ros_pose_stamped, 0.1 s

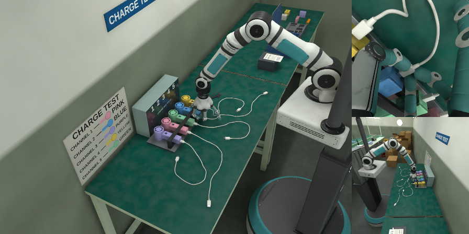R 590 186 37, 2 1 -100, -22 98 0, 11, tips 0 -13 133, 89 -29 146, 8 10 132, -8 11 132, -100 -32 140. Base. Camera -248 1257 1218, 53 -54 -65, -75 -65 -7
pose: {position: {x: 0.5896, y: 0.1858, z: 0.0370}, orientation: {x: -0.110, y: 0.994, z: 0.003, w: 0.013}}
gripper: {position: 0.0108}
thumb: {thumb_x: 0.0000, thumb_y: -0.0132, thumb_z: 0.1328}
index: {index_x: 0.0885, index_y: -0.0291, index_z: 0.1456}
middle: {middle_x: 0.0085, middle_y: 0.0103, middle_z: 0.1325}
ring: {ring_x: -0.0078, ring_y: 0.0112, ring_z: 0.1324}
little: {little_x: -0.1000, little_y: -0.0323, little_z: 0.1400}
base: {forward: 0.0000, left: 0.0000, turn_left: 0.000}

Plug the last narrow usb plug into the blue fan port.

pose: {position: {x: 0.5927, y: 0.1866, z: 0.0379}, orientation: {x: -0.110, y: 0.994, z: 0.003, w: 0.014}}
gripper: {position: 0.0000}
thumb: {thumb_x: 0.0000, thumb_y: -0.0022, thumb_z: 0.1248}
index: {index_x: 0.0895, index_y: -0.0291, index_z: 0.1446}
middle: {middle_x: 0.0045, middle_y: 0.0023, middle_z: 0.1265}
ring: {ring_x: -0.0058, ring_y: 0.0022, ring_z: 0.1264}
little: {little_x: -0.0999, little_y: -0.0320, little_z: 0.1403}
base: {forward: 0.0001, left: 0.0000, turn_left: 0.000}
